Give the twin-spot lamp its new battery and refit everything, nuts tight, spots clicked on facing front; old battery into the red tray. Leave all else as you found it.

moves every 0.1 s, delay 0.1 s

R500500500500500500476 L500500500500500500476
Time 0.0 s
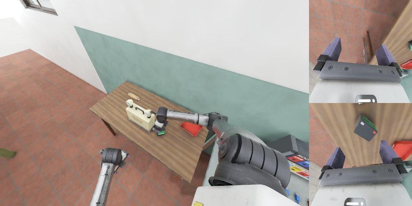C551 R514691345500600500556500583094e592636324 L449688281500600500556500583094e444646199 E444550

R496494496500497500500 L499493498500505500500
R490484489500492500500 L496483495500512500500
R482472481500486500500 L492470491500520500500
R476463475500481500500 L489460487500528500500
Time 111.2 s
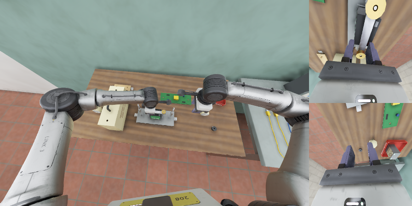C566 R553625298500600500511500599037e631582274 L494656305500600499489499401034e417588286 E493566

L488499488
L518500486
L535501491e528502510
L532501499
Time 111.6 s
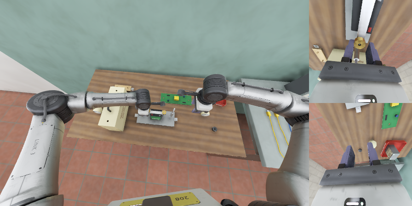C566 R553625298500600500511500599037e632582274 L489656303500600501490501400034e412588283 E493566

L513501509
L483500513
L464499509
L468499498
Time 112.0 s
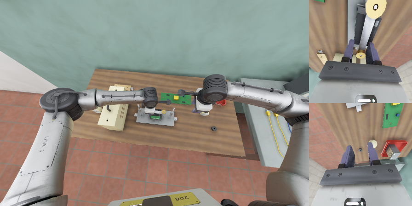C566 R553625298500600500511500599037e631582274 L496656305500600500489500401033e417588286 E493566

L488499488
L519500486
L535500491
L532500499
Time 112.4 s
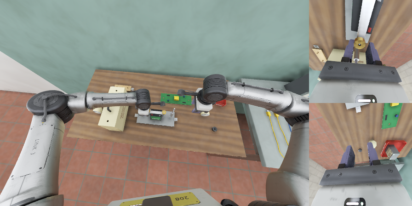C566 R553625298500600500511500599037e632582274 L489656303500600501490501400034e413588283 E493566

L513501509e514498505
L483501514e489494498
L464499509
L468499499
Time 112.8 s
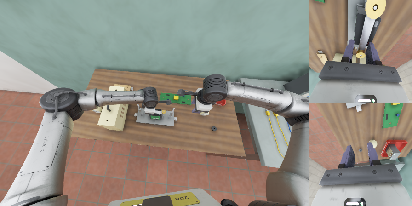C566 R553625298500600500511500599037e631582274 L494656305500600499489499401034e418588286 E493566

L488499488
L519500485
L535500491
L532501500
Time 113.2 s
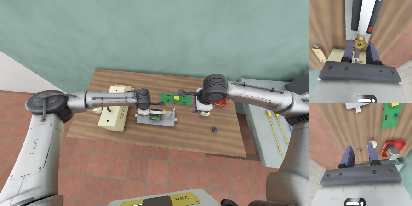C566 R553624298500600500511500599037e632582274 L489655303500600501490501400034e413588283 E493566

L513501509
L483500513
L464499509
L468500498e473494491
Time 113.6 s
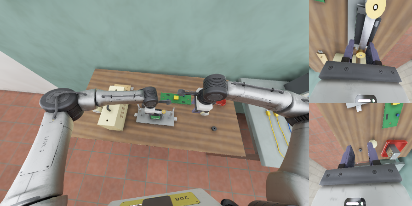C566 R553624298500600500511500599037e631582274 L494655305500600499489499401034e417589285 E493566

L488499489
L518500486
L535501491
L533501499
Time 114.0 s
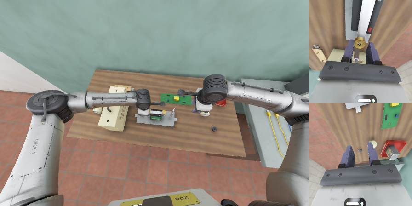C566 R553625298500600500511500599037e632582274 L489656303500600501490501400034e413588283 E493566

L514501509
L483500514
L463499509
L468499498
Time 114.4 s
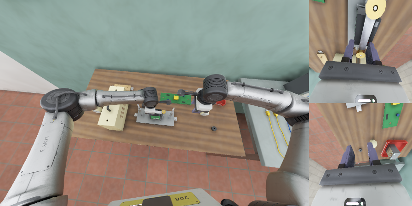C566 R553625298500600500511500599037e631582274 L494656305500600499489499401034e417589285 E493566

L488499488e487496496
L515500486
L529500491
L519500496
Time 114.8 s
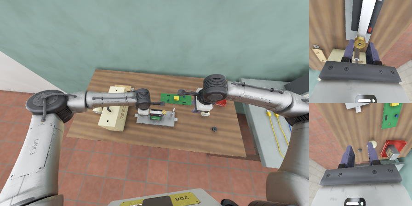C566 R553625298500600500511500599037e632582274 L488655303499600501490501401034e412588283 E493566

L499500502499499499500
L492500504499486499500
L494500503500472500500
L500500501500466500500
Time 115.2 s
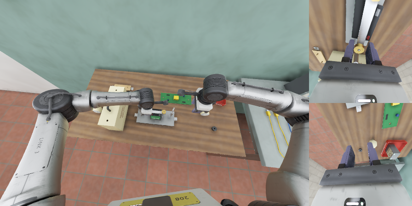C566 R553625298500600500511500599037e631582274 L491655304500600500498500400033e414589284 E493566

L502501500500467500500
L500501500500479500500e501501500
hold
hold
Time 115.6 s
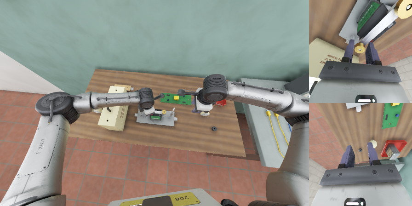C566 R553625298500600500511500599037e631582274 L491656304500600500540500408033e414591284 E493566

L501500500500500500467
hold
hold
hold
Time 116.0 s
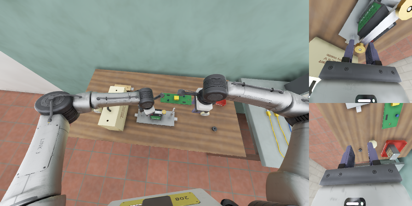C566 R553625298500600500511500599037e631582274 L491656304500600500541500409032e414591284 E493566

hold
hold
L500500499500502500500
L500500499500511500500
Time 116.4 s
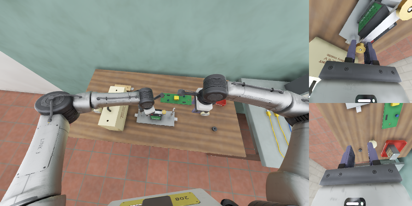C566 R553625298500600500511500599037e631582274 L491656304500600500541500409024e414591284 E493566

L500500499500520500500
L500499499500525500500
L500499499500526500500
L500499499500526500500
